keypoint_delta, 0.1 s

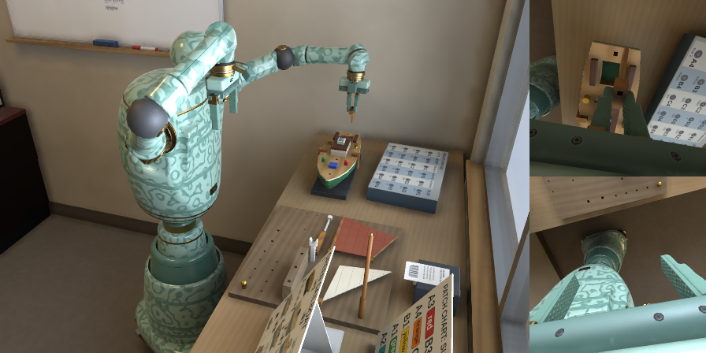R -113 522 1229, 0 100 0, -33 0 -95, 110. L 340 737 1805, -3 100 -6, 93 0 -38, 15. Base. Camera 1800, 0 50 87, 100 1 0

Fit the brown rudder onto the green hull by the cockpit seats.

L505528539478496479506496466 B500500500
